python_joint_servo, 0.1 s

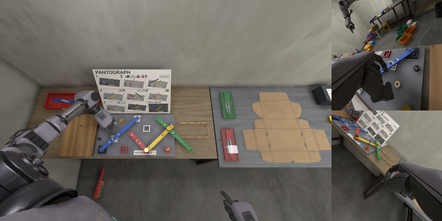R joints -38 27 131 41 -57 -34, 251 -270 166, 0 0 -100, 70 71 0, 0, tips 33 78 95, 26 110 121, 5 40 64, -11 37 59, -27 36 54. L joints -14 42 78 80 -84 -117, 222 459 51, -2 -2 -100, 17 99 -2, 15, tips 16 -25 108, 23 -68 110, 5 -43 74, -11 -40 66, -27 -38 59. Torso joints 623. Base. Head 35 68. Camera 207 33 939, 31 22 -93, 57 -82 0
right.servo_j([-0.671, 0.478, 2.284, 0.712, -0.996, -0.590])
right.gripper.move(0.000)
right.move_thumb(0.033, 0.078, 0.095)
right.move_index(0.026, 0.110, 0.121)
right.move_middle(0.005, 0.040, 0.064)
right.move_ring(-0.011, 0.037, 0.059)
right.move_little(-0.027, 0.036, 0.054)
left.servo_j([-0.239, 0.727, 1.359, 1.402, -1.460, -2.049])
left.gripper.move(0.015)
left.move_thumb(0.016, -0.025, 0.108)
left.move_index(0.023, -0.068, 0.110)
left.move_middle(0.005, -0.043, 0.074)
left.move_ring(-0.011, -0.040, 0.066)
left.move_little(-0.027, -0.038, 0.059)
torso.move(0.623)
base.move(0.000, 0.000, 0.000)
head.move(0.611, 1.185)

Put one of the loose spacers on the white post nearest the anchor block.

right.servo_j([-0.671, 0.476, 2.285, 0.710, -0.997, -0.591])
right.move_thumb(0.033, 0.078, 0.094)
right.move_middle(0.005, 0.040, 0.065)
left.servo_j([-0.212, 0.697, 1.292, 1.364, -1.450, -2.114])
left.gripper.move(0.016)
left.move_thumb(0.016, -0.025, 0.109)
left.move_middle(0.005, -0.043, 0.075)
left.move_little(-0.027, -0.038, 0.060)
